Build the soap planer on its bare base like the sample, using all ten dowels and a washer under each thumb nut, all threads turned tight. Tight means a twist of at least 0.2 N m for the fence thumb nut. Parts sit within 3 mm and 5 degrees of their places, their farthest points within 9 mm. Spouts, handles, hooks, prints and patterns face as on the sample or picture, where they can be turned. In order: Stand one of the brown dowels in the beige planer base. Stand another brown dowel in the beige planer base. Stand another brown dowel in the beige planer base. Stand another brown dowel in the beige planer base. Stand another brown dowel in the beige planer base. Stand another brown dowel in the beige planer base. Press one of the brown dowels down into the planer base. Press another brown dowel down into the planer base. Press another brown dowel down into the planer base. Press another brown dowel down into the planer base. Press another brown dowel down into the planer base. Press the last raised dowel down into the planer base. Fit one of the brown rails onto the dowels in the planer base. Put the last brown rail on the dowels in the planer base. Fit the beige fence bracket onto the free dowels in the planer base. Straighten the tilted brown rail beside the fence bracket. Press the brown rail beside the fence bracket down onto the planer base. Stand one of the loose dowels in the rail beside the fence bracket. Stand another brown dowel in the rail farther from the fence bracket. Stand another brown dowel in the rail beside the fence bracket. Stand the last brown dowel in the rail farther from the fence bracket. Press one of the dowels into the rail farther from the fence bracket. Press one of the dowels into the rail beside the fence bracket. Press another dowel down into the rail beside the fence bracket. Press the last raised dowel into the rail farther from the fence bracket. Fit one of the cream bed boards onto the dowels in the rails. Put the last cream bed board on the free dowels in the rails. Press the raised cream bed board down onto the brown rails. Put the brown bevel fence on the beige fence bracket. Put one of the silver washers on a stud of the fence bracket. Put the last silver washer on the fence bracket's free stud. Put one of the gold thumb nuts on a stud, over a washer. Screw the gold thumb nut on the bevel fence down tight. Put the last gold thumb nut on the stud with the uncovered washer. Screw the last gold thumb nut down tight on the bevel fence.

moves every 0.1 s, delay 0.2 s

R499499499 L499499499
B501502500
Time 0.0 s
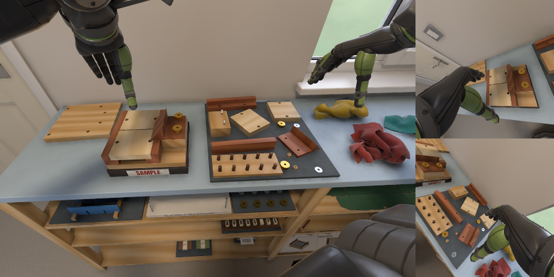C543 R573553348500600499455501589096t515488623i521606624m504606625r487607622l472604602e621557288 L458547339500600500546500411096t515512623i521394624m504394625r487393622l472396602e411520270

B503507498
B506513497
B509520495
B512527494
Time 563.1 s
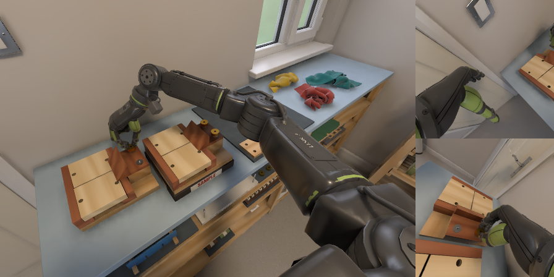C543 R440603354495600498406494466007t515536625i524558625m506557625r491540566l479539559e532564335 L376548294501600501545500411096t515512623i521394624m504394625r487393622l472396602e373539208

R503506499500540500500i500499500
R502506499500540500500t501499500e516488503
R502506499500539500500e505487502
R502506499500539500500i499498500
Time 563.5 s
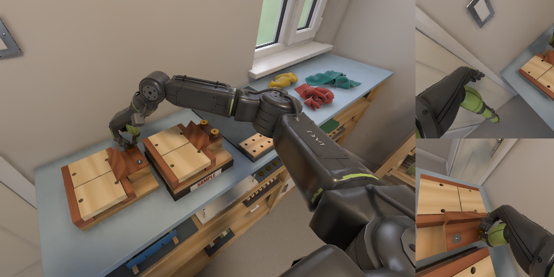C543 R440604354495600501402495519007t514537624i524558626m506558625r491540566l479539559e541561337 L376548294501600501545500411096t515512623i521394624m504394625r487393622l472396602e372539209

R502506498500542500500
R502506498499545500500
R502506498499550500500i500498499m501500501e465499494
R501506499500555499500t502499500e454497490
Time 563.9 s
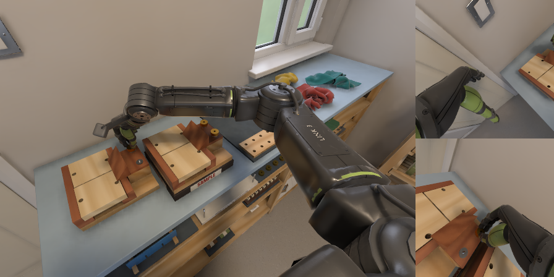C543 R440604354497600504437495578007t514536624i524558626m506558625r491540566l479539559e536558337 L376549294501600500545500411096t515512623i521394624m504394625r487393622l472396602e372539209

R500506499501558499500e446499484
R501506498501559499500
R500506499500556500500
R500506499500551500500e447499470
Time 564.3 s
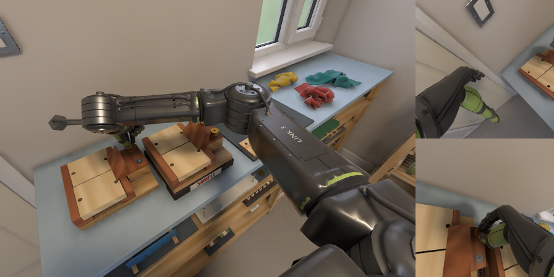C543 R440603354502600505506495600007t515535624i524557625m507557625r491540566l479539559e515556331 L376548294501600501546500411096t515512623i521394624m504394625r487393622l472396602e372539209

R500504498501543500500m499501502e455491470
R500499498501525500500t502501501
R501495499
R502495499
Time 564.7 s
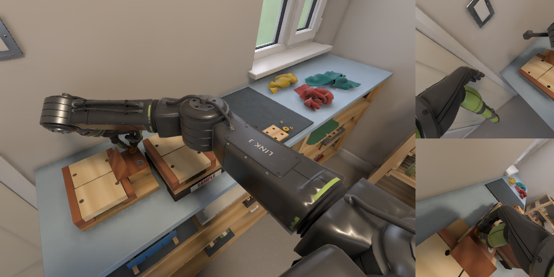C543 R440605354505600503561494579007t516536624i524558626m506558626r491540566l479539559e498556320 L376550294501600500545500411096t515512623i521394624m504394625r487393622l472396602e373540208

Rt499500500i500501500
Rm500500499
hold
hold
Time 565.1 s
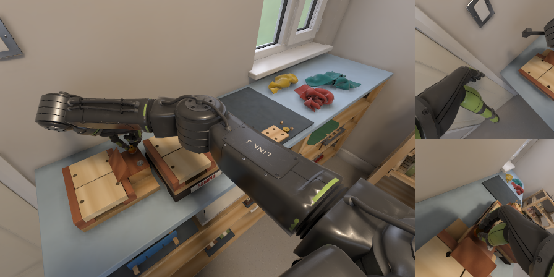C543 R440604353505600503562495579006t516536625i524557625m506558626r491540566l479539559e498555320 L376550294501600500545500411096t515512623i521394624m504394625r487393622l472396602e372540208

R501499500501481500500
R502499500500463500500
R504499500500453501500
R504499500500447501500e552494527
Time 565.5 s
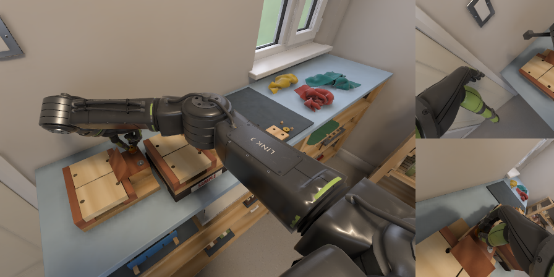C543 R440604354504600505539494592007t515536625i524558625m506558626r491540566l479539559e506555326 L376550294501600501546500411096t515512623i521394624m504394625r487393622l472396602e373540208

R503499499499443500500e554493523
R502499499499442500500
R502499499499445501500
R502499500500451501500e537499508
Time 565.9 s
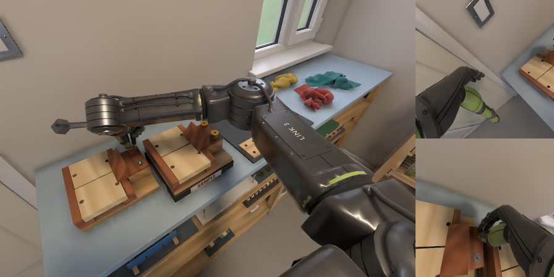C543 R440604354499600505459495591007t515536625i524558625m506558626r491540566l479539559e529553335 L376550294501600501545500411096t515512623i521394624m504394625r487393622l472396602e372540208

R501498501500455501500
R501498501499458501500
R501499501499462501500
R500498502500464501500
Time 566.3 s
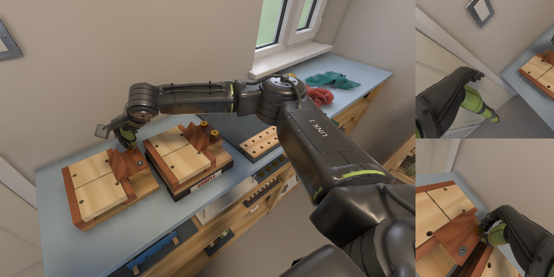C543 R441604353496600502407496537007t515536625i524558625m506558626r491540566l479539559e541554337 L376550294501600501545500411096t515512623i521394624m504394625r487393622l472396602e372540208

R501499502500463501500
R501499501500461501500
R501499500500461500500e473519494
R501502499500469500500
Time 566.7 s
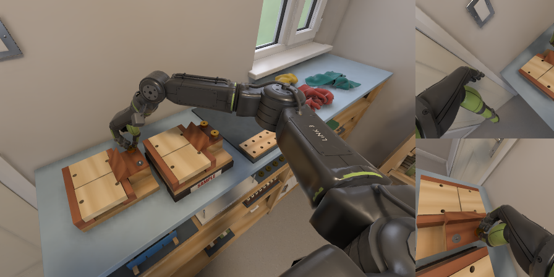C543 R440604354495600499401495490007t515536625i524558625m506558626r491540566l479539559e538560337 L376550294501600500545500411096t515512623i521394624m504394625r487393622l472396602e372540208

R501508499500484500500
R501508500501504500500
R502506500501524500500
R503506500500536500500
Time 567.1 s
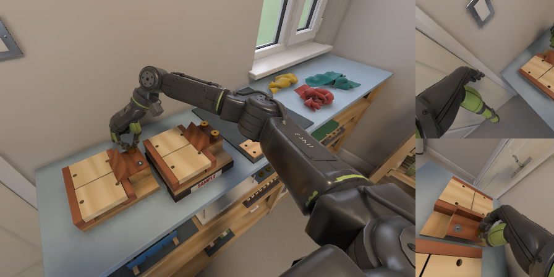C543 R440605354495600498406494467007t515536625i524558625m506557625r491540566l479539559e533564336 L376550294501600501546500411096t515512623i521394624m504394625r487393622l472396602e372540208

R503506500500539500500
R502506499500538500500
R502506499500536500500t500500499
R502506499499537499500m501499500e497491500
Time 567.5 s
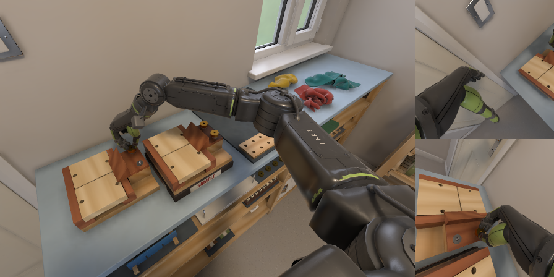C543 R440605354495600501402494519007t515536625i524558625m506558625r491540566l479539559e541560338 L376550294501600501545500411096t515512623i521394624m504394625r487393622l472396602e372540208

R502506499499541499500e488493499
R502506498500544500500e480495498
R502506497500549500500
R501506498500555499500t501502501
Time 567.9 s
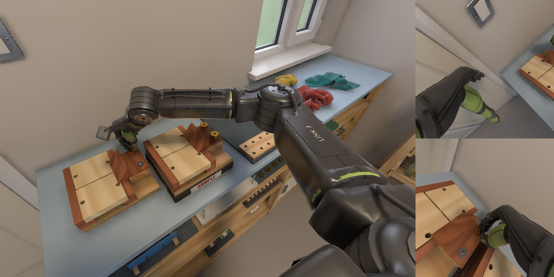C543 R440605354496600504429495570008t514535624i524558625m507558625r491540566l479539559e537557337 L376550294501600500546500411096t515512623i521394624m504394625r487393622l472396602e372540208

R501506498500559499500m499499501
R500505499500559500500e441504478
R500506499501556500500e445502474
R501506499501552500500e449501471
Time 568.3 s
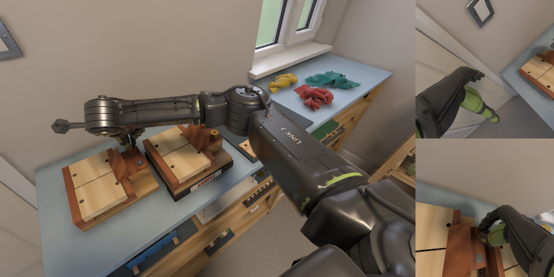C543 R440605354501600504504495600007t514536625i524558625m506558625r491540566l479539559e516557331 L376550294501600501545500411096t515512623i521394624m504394625r487393622l472396602e372540209

R501504499501544500500e454502470
R501500499501526500500e472498480
R502495499501505500500
R502495500501481500500t501500499m500498500e518489514
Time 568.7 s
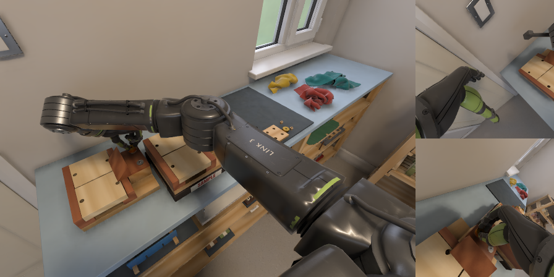C543 R440605354505600503560494579006t515537625i524558625m506558626r491540566l479539559e499556320 L376550294501600501545500411096t515512623i521394624m504394625r487393622l472396602e373540209

R503496500501464501500t500499500m500499500e535489525
R504498499500454501500e544490527
R503499500499447501500m500501499e551498526
R502499500499443500500
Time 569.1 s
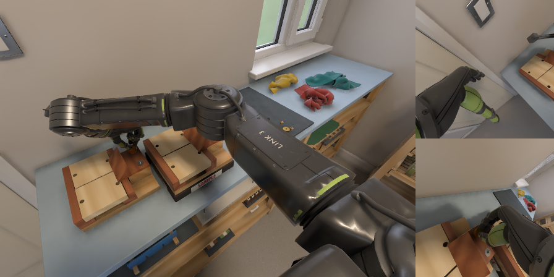C543 R440604354502600505520494598006t515536625i524558625m506557626r491540566l479539559e512552329 L376550294501600501545500411096t515512623i521394624m504394625r487393622l472396602e373540208

R502499500500442500500m500501500
R501498500500444501500
R501498500499449501500e538504507
R501498501499454502500
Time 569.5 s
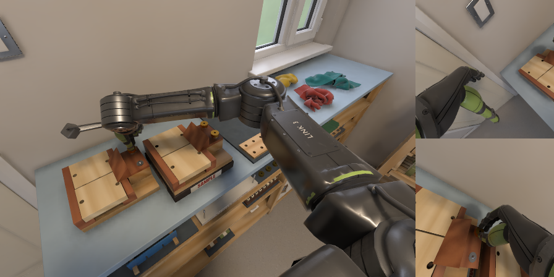C543 R440604353499600504440496580007t515536625i524558625m506558625r491540566l479539559e534554336 L376550294501600500545500411096t515512623i521394624m504394625r487393622l472396602e372540208

R501498502500458502500
R501499502500462501500
R501498502500464501500
R501499501500463501500
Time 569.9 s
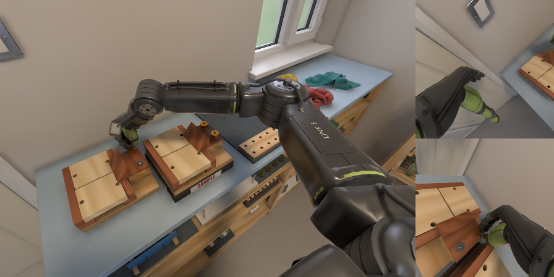C543 R440604353496600502404496528007t515536625i524558625m506558625r491540566l479539559e542556337 L376550294501600500545500411096t515512623i521394624m504394625r487393622l472396602e372540208

R501499501500461500500
R500499500500461500500e468518494
R500503499500472501500
R501510499
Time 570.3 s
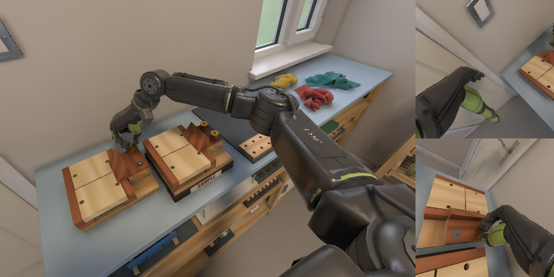C543 R440604354495600498404495473007t515536625i524558625m506558625r491540566l479539559e534562336 L376550294501600500546500411096t515512623i521394624m504394625r487393622l472396602e372540207

R502507500501509500500
R503506500501528499500
R503506500500538499500
R502506499500540500500m500499500
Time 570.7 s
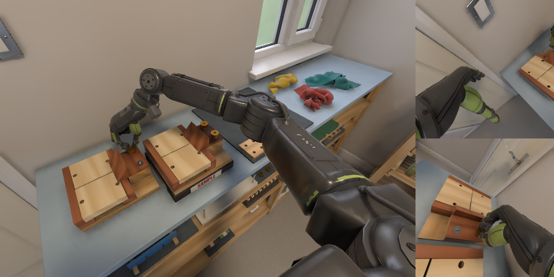C543 R440605354495600499402495481007t515536625i524558625m506558625r491540566l479539559e536564336 L376550294501600501545500411096t515512623i521394624m504394625r487393622l472396602e372540208

R502506499500539500500
R502506499499537500500
R502506499499539500500t501500499e495493500
R502506498500543500500e486493499
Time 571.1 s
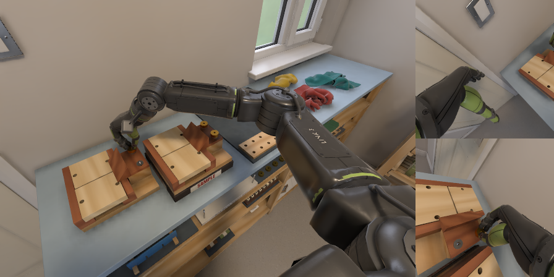C543 R440605354495600502407495536007t515536625i524558625m506558625r491540566l479539559e541560338 L376550294501600501545500411096t515512623i521394624m504394625r487393622l472396602e372540208

R502506498500546499500m500499500
R502506498500551499500
R501506498500557500500
R501505499501559500500m500499501e444503482
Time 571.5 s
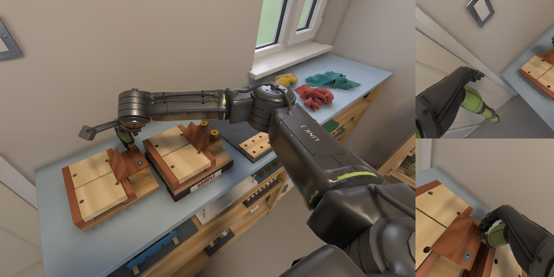C543 R440605354498600504450495587007t515536624i524558625m506558625r491540566l479539559e531558336 L376550294501600500545500411096t515512623i521394624m504394625r487393622l472396602e372540208

R500505499501559500500t500501501e442501476
R500505499500555500500e444501472
R501506499500550500500m500499501e450496470
R501503499501537500500e461492474
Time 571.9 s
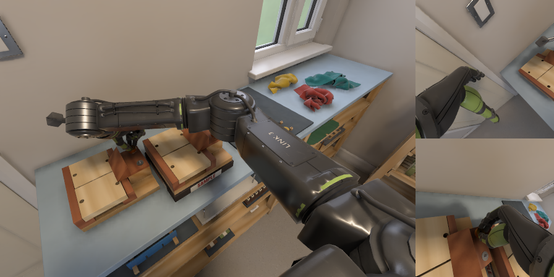C543 R440605354503600504532495595007t514536624i524558625m506558625r491540566l479539559e508557327 L376550294501600501546500411096t515512623i521394624m504394625r487393622l472396602e372540209

R501497499501519500500
R501495499
hold
R502496500m500501500
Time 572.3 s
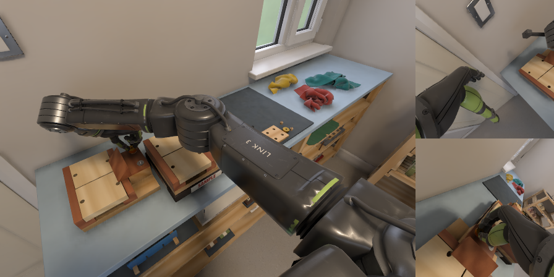C543 R440605353505600503562495578006t515536625i524558625m506557626r491540566l479539559e499555320 L376550294501600500546500411096t515512623i521394624m504394625r487393622l472396602e373540208

hold
hold
hold
R501499500500481500500
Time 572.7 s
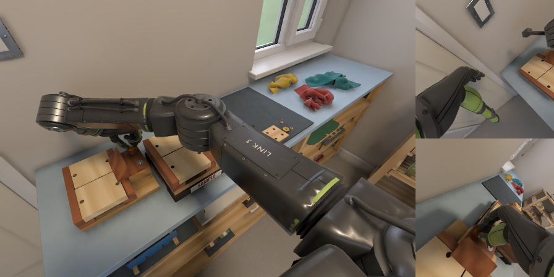C543 R440604354504600504562494578006t515536625i524558625m506557626r491540566l479539559e498554320 L376550294501600501545500411096t515512623i521394624m504394625r487393622l472396602e372540208

R502499499500463500500
R504499499500453500500
R503499499500447501500e551495527
R503499499499443501500
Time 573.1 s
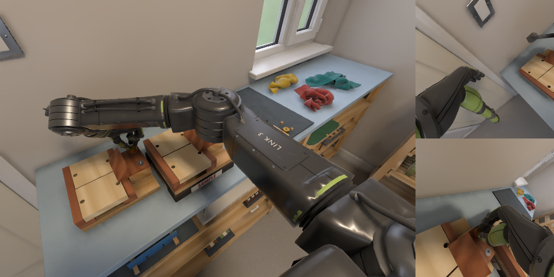C543 R440604354503600505521494598006t515536625i524558625m506558626r491540566l479539559e511554329 L376550294501600500545500411096t515512623i521394624m504394625r487393622l472396602e373540208

R503499499499442500500e554499519
R502499499499445500500
R501498500500450501500e538499508
R501499501499455501500
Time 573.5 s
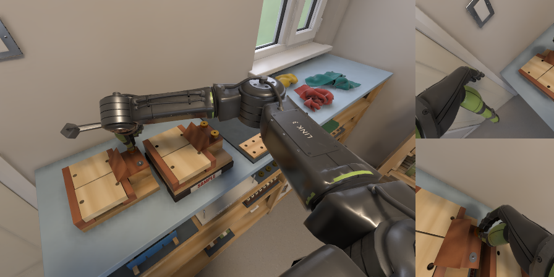C543 R440604353499600504442496581006t515536625i524558625m506558626r491540566l479539559e533553336 L376550294501600500545500411096t515512623i521394624m504394625r487393622l472396602e372540208

R501499501499459501500
R501499501499462501500
R501498501500463501500
R501499501500463501500
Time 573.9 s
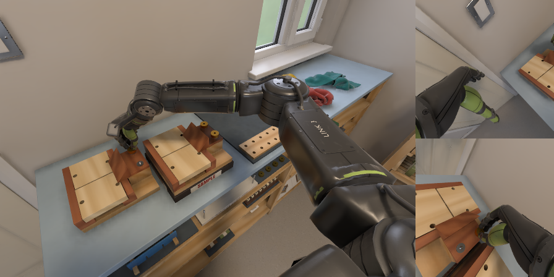C543 R440605353496600502405496531006t515536625i524558625m506558626r491540566l479539559e542555337 L376550294501600500545500411096t515512623i521394624m504394625r487393622l472396602e372540208

R500499501500463501500
R500499500500462500500e473521494
R501502500500468500500
R502508499500483500500
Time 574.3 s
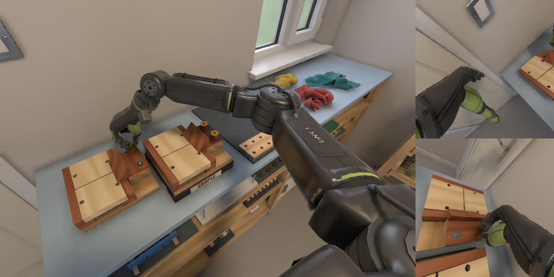C543 R440604354495600499403495477006t515536625i524558625m506558626r491540566l479539559e535562336 L376550294501600500546500411096t515512623i521394624m504394625r487393622l472396602e372540207

R502508499501503500500
R503506499501522500500
R503506500500535500500m500501500
R503506499500538500500
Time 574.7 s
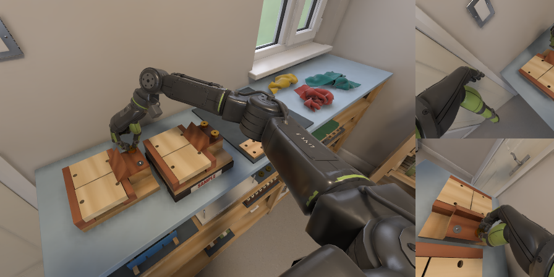C543 R440605354494600499403494476006t514536625i524558625m506558625r491540566l479539559e535564336 L376550294501600501545500411096t515512623i521394624m504394625r487393622l472396602e372540208

R502506499500538499500t501499500e513484503
R502506499499537499500m500499500e504483502
R502506499499537500500
R502506498500539500500t501499500
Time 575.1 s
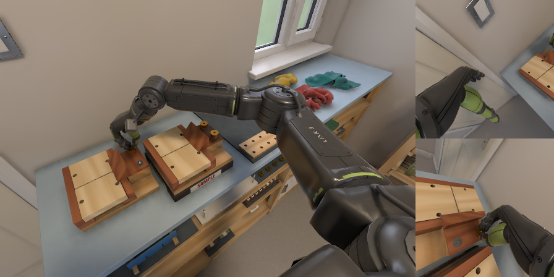C543 R440605354495600502405495531006t514537624i524558625m507558625r491540566l479539559e541557338 L376550294501600500545500411096t515512623i521394624m504394625r487393622l472396602e372540208

R502506498500542500500
R501506498500547500500
R501506498500553499500m499499501e457500491
R501506499500558499500t501499500e446501485
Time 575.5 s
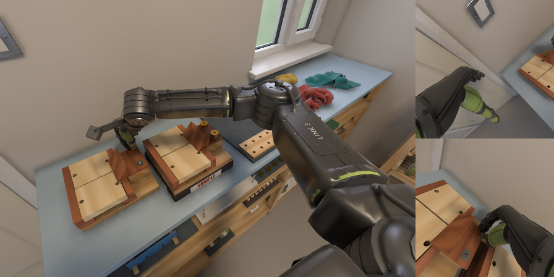C543 R440605354498600504449495586007t515536624i524558625m507558625r491540566l479539559e534556337 L376550294501600500545500411096t515512623i521394624m504394625r487393622l472396602e372540208

R500505499501559500500e441504479
R501505499501557500500m500500501e445505475
R501505499501552500500
R501505499500547500500e453504469
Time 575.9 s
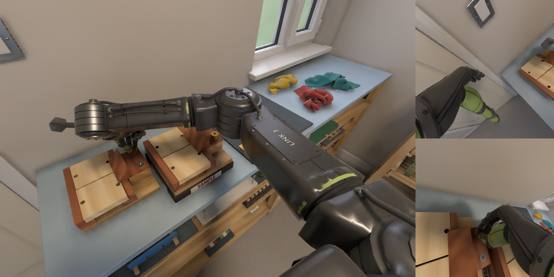C543 R440606354502600505521495598007t515535624i524558625m506556625r491540566l479539559e511556329 L376550294501600500546500411096t515512623i521394624m504394625r487393622l472396602e372540208

R501500498500531500500m500501502e469497477
R501495498501510500500t501500501
R502495499501485501500m501501501
R503496500501466501500t500501500
